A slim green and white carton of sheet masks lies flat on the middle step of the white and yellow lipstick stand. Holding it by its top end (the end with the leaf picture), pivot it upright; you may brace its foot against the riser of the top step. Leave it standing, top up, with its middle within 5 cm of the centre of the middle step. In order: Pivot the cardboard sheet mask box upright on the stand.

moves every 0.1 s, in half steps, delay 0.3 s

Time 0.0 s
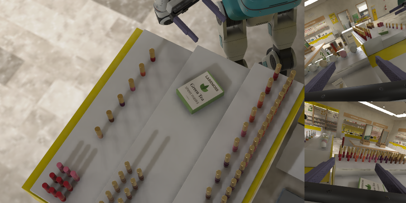C564 R531864497563514424424492435128e487928565 L696865534444527422426525562128e724916615

hold
R497506490504504498500
R492516472511508494500
R486528457518514491500
R483536446524518490500
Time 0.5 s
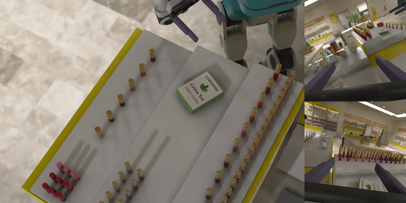C564 R530865497563514424424493435128e487928565 L696865534444527422426525562128e724916615

R484536445525522491500
R488536447526524493500
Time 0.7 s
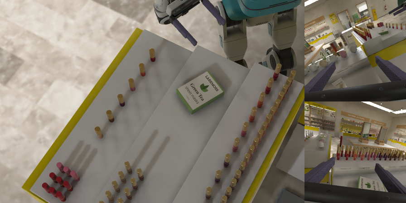C564 R529867493561517422421498438128e487928565 L696865534444527422426525562128e724916615

R491534453526524493500
R491532457526524493500
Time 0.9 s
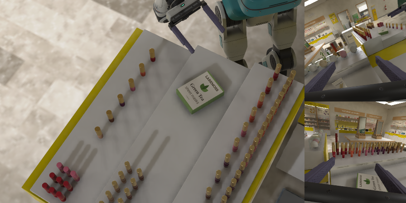C564 R528871487556522420417507444128e486927567 L696865534444527422426525562128e724916615

R493530461527526495500
R496530463526526498500
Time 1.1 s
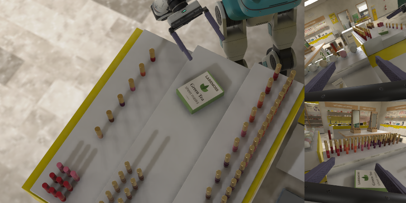C564 R526876480548531418412516455128e482922567 L696865534444527422426525562128e724916615

R500528470525526500500
R502526474525526500500
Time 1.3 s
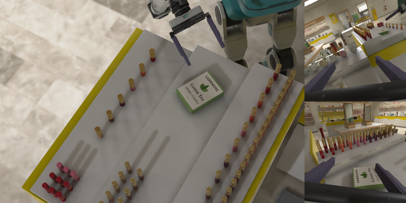C564 R525879476541538417409522466128e478917566 L696865534444527422426525562128e724916615

R504524478523528501500
R503524480522528502500
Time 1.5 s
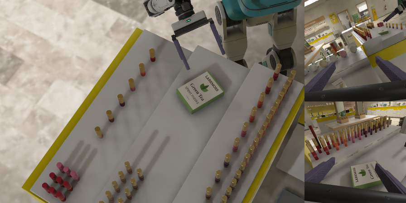C564 R525882472532546418406525477128e474910564 L696865534444527422426525562128e724916615

R505522484521528500500
R507520487521528500500
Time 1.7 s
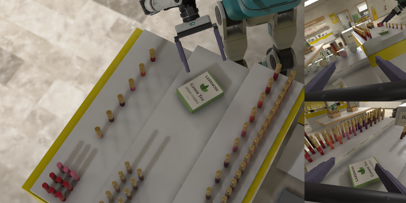C564 R526885470524554419404526489128e471901560 L696865534444527422426525562128e724916615

R508518489520530503500
R507518492520530503500
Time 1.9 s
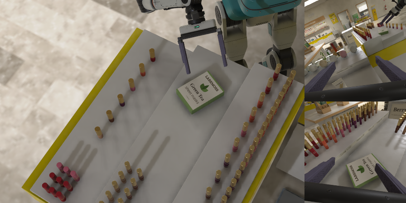C564 R526887468517559421403526499128e470897558 L696865534444527422426525562128e724916615

R509518495518530504500
R510518497518532504500
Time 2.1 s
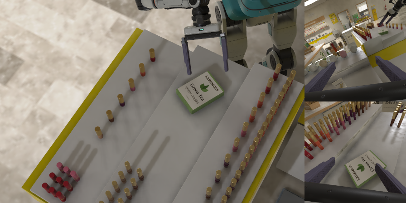C564 R527890467505567426404524515128e468881552 L696865534444527422426525562128e724916615

R510516497515532503500
R508514498514532504500
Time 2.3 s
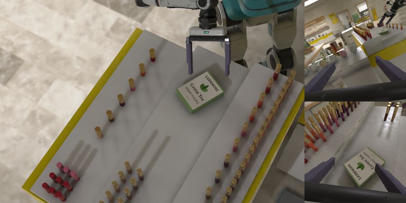C564 R528892466496572431406521528128e469869547 L696865534444527422426525562128e724916615

R507514501514532504500e545426453
R508516502514532504500e550438453
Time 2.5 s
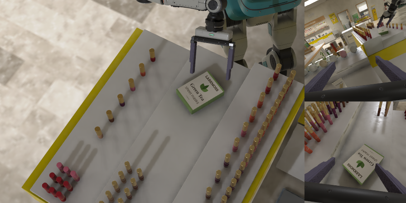C564 R529893466486576436410517540128e473857542 L696865534444527422426525562128e724916615

R508516502511532503500e554446456
R508514502509534504500e554452458
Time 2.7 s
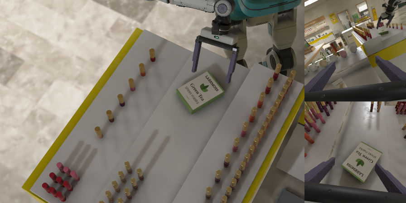C564 R530895466477579443416513552128e478848537 L696865534444527422426525562128e724916615

R506516503509534504500
R505516502509534504500
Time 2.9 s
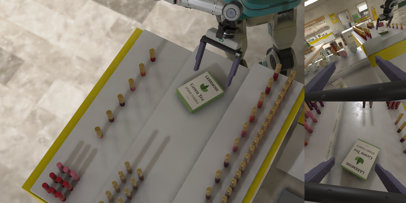C564 R531897466469581450423509563128e484842532 L696865534444527422426525562128e724916615

R504514503507530505500
R502512504505524504500
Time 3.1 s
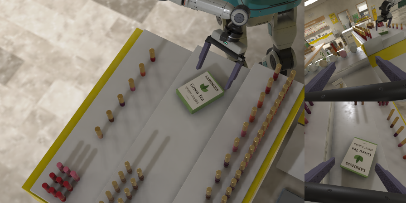C564 R531898466463581455430507571128e487840530 L696865534444527422426525562128e724916615

R501508502504514503500
R500504500503506501500
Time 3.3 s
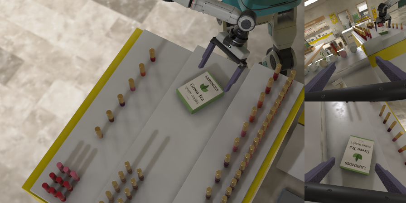C564 R532900466454582465441502581128e496835524 L696865534444527422426525562128e724916615

hold
hold
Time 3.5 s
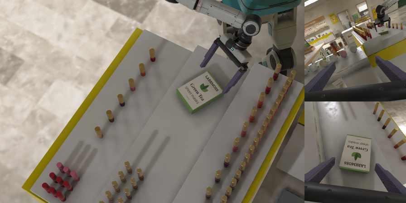C564 R532901467451582469446500584128e499834522 L696865534444527422426525562128e724916615

R499502498
R493516495
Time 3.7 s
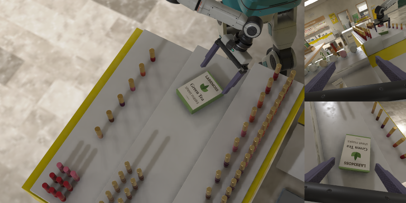C564 R532901467451582470447500585128e499834521 L696865534444527422426525562128e724916615

R485534492
R482544491
R483544489497500499500
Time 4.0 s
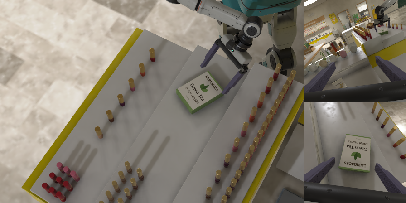C564 R532902466451582470447500585128e499834521 L696865534444527422426525562128e724916615

R486534491e488522495
R491524496
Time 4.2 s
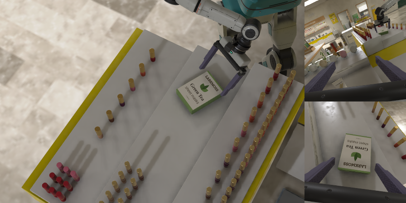C564 R530906465451582470447500585128e498836521 L696865534444527422426525562128e724916615

R496512497
hold
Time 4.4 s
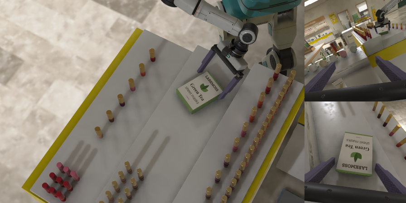C564 R528911464451582469447501585128e497839520 L696865534444527422426525562128e724916615

hold
R500500500500500500477
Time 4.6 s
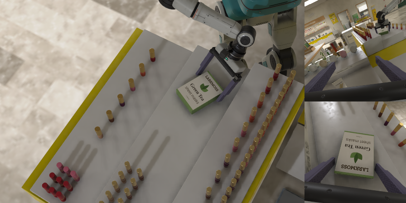C564 R527913464451582469447501585128e496839520 L696865534444527422426525562128e724916615

hold
hold
hold
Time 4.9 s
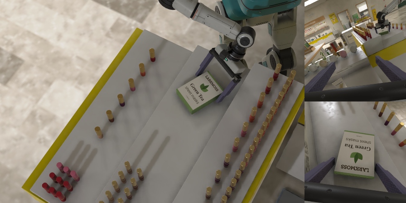C564 R527913464451582469447501585128e496839520 L696865534444527422426525562128e724916615

hold
hold
hold
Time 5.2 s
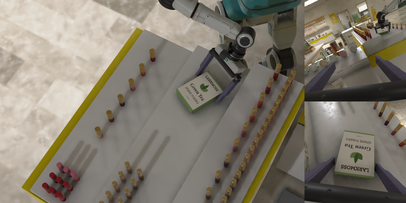C564 R527913464451582469447501585111e496839520 L696865534444527422426525562128e724916615

hold
R502494495503506494500
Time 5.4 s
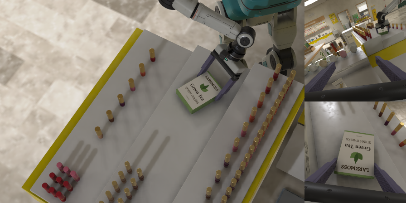C564 R527913464451582469447501585108e496839520 L696865534444527422426525562128e724916615

R503488489507514487500
R505482484509522482500
R506480481509524479500
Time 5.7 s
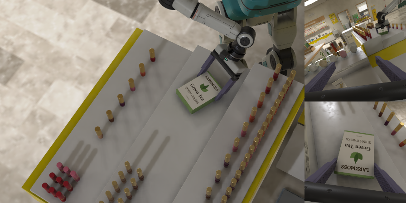C564 R527913463452583470448501586108e496839520 L696865534444527422426525562128e724916615

R503478480510524477500
R500476479507526476500
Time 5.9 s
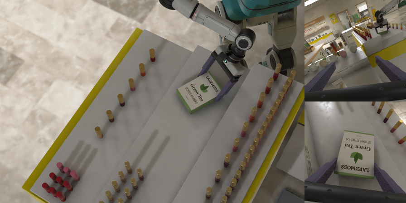C564 R528911462455587477456501590108e497839519 L696865534444527422426525562128e724916615

R498474479507526474500
R495476478505524475500
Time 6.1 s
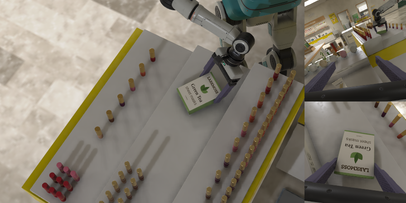C564 R528908459462591485464500593109e498839519 L696865534444527422426525562128e724916615

R493476479505524475500
R491476480504522473500
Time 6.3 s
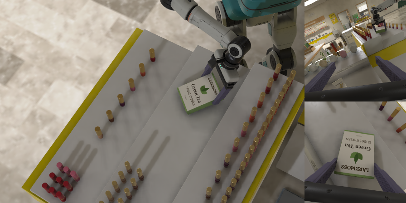C564 R528906457470595492474500597108e498839518 L696865534444527422426525562128e724916615

R487476480501522472500
R485476481501522472500
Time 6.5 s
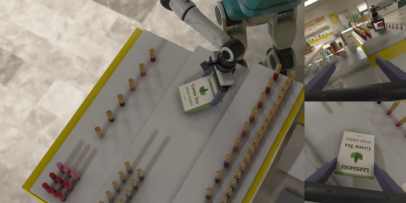C564 R528904455477597495481500598108e498840518 L696865534444527422426525562128e724916615

R483478482499522473500
R482480483498522471500
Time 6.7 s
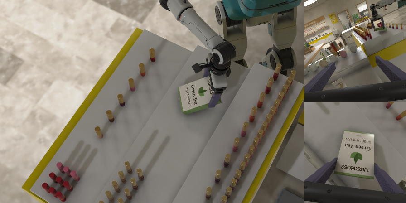C564 R527901453487599498489500599108e497840518 L696865534444527422426525562128e724916615

R481482485498520471500
R488490490498512483500
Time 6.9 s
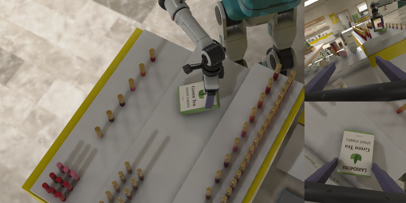C564 R524898450500600499500501600105e495842519 L696865534444527422426525562128e724916615

hold
hold
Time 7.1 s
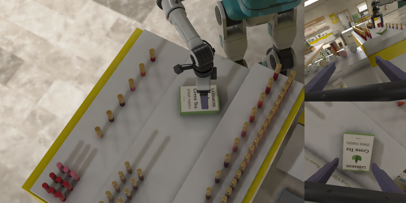C564 R523896449509600499507501600105e494843520 L696865534444527422426525562128e724916615

R509498500499498507523
R520498499501498515500
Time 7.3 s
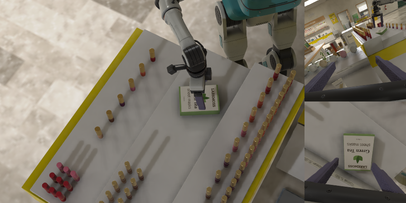C564 R522895448514599498510501599105e492844521 L696865534444527422426525562128e724916615

R531496499501496524500
R535496502502494529500
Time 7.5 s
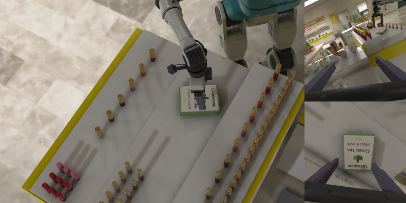C564 R523895448512599497510501600105e493843520 L696865534444527422426525562128e724916615

R532506506502492529500
R528520510503490528500
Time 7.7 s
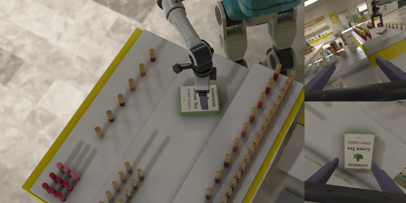C564 R526895448503600498508502600111e497841518 L696865534444527422426525562128e724916615

R521534509503492523500
R513538507502494517500
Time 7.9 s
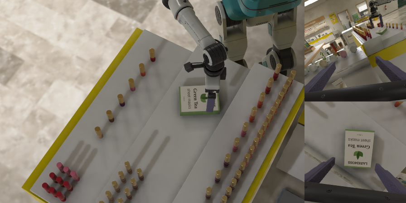C564 R530895449492600499505502600128e502838516 L696865534444527422426525562128e724916615

R505524504502496508500
hold
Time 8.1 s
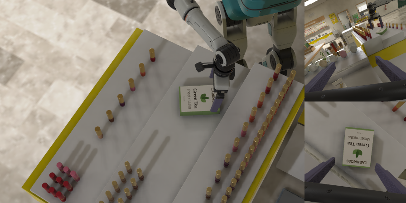C564 R532899450483599499502501600128e505837515 L696865534444527422426525562128e724916615

hold
R498518501
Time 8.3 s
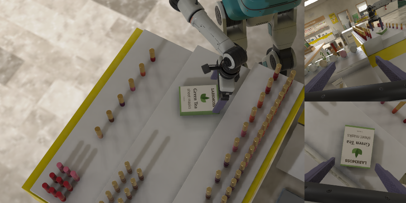C564 R533902450479598500500500600128e506837514 L696865534444527422426525562128e724916615

R496538502500498500500e485520497
R492548502500496500500
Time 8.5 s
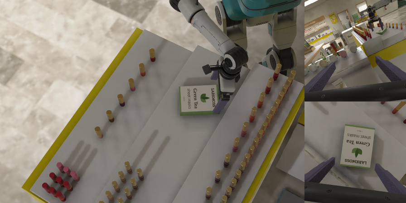C564 R533902450479598500500500600128e507837514 L696865534444527422426525562128e724916615

R494546501
R496538502
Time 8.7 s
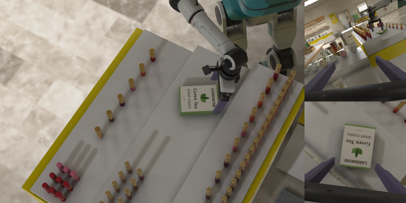C564 R532906451479598500499500600128e505839513 L696865534444527422426525562128e724916615

R498524501
R497512499
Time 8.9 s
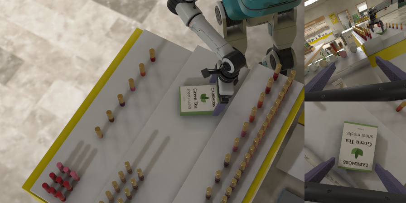C564 R532910451479598499498500600128e504840513 L696865534444527422426525562128e724916615

hold
hold
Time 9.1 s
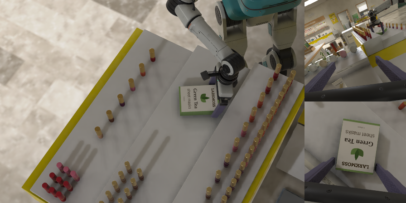C564 R531914451479598499498500600128e503841513 L696865534444527422426525562128e724916615

hold
R500500500500500500477
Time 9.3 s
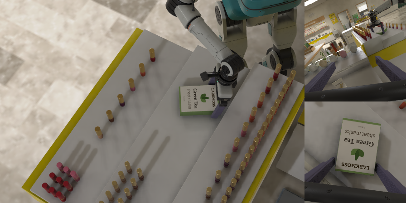C564 R531914451479598499498500600128e503842513 L696865534444527422426525562128e724916615

hold
hold
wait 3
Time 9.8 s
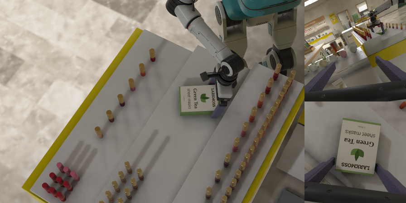C564 R531914451479598499498500600120e503842513 L696865534444527422426525562128e724916615

hold
hold
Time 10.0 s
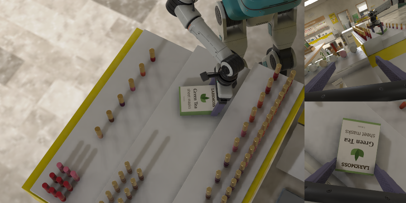C564 R531915451479598499498500600108e503842513 L696865534444527422426525562128e724916615

R498492496500504491492
R494482489501510484500
R492474484499516476500
R490470481497518472500
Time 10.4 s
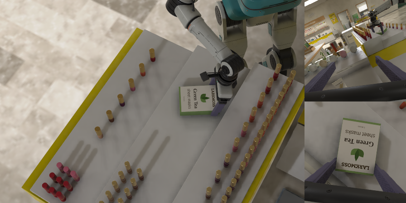C564 R531914450481598500499500600108e502842513 L696865534444527422426525562128e724916615

R488468481498520470504
R487468480495520469500
